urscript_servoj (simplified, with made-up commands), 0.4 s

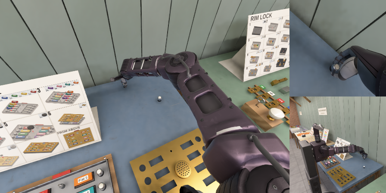R joints 86 20 -119 55 70 -36 57, 679 -125 31, 0 0 -100, 100 0 0, 14, tips 13 24 104, 20 50 105, 5 51 105, -9 34 51, -17 33 47. Torso joints 696. Base. Camera 125 -30 564, 61 -24 -76, -36 -93 0
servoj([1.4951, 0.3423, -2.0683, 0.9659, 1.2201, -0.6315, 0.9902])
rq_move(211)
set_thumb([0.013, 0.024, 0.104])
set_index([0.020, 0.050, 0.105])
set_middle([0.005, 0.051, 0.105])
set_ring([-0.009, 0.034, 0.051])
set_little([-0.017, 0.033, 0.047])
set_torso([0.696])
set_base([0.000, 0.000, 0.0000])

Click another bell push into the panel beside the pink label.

servoj([1.5893, 0.3730, -2.0846, 1.0489, 1.2688, -0.6804, 0.9848])
rq_move(253)
set_thumb([0.014, 0.037, 0.100])
set_index([0.019, 0.043, 0.102])
set_middle([0.005, 0.044, 0.102])
set_ring([-0.009, 0.035, 0.049])
set_little([-0.018, 0.033, 0.044])
set_torso([0.695])
